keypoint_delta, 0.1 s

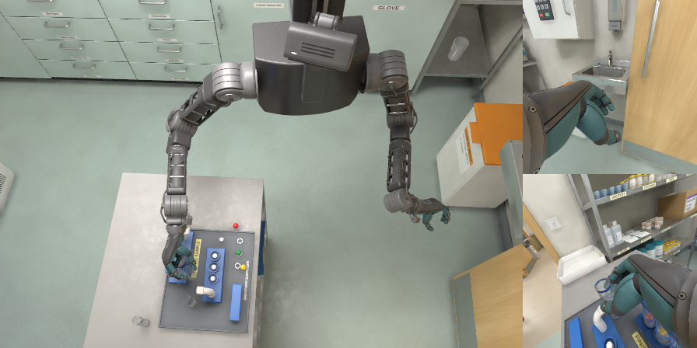R -288 1361 282, 51 66 -55, -73 0 -68, 24, tips 15 26 124, 23 65 126, 6 66 125, -11 43 55. L 594 1476 472, 40 81 -43, -85 16 -50, 41, tips 15 -19 124, 24 -75 125, 6 -75 125, -10 -40 66. Camera 1570, -3 91 42, 100 3 0

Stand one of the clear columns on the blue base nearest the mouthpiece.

R539524514483502485503502507t500511498i499494499m500495499r500500500 L500500500504499502496501497t500500500i500499500m500500500r500500500
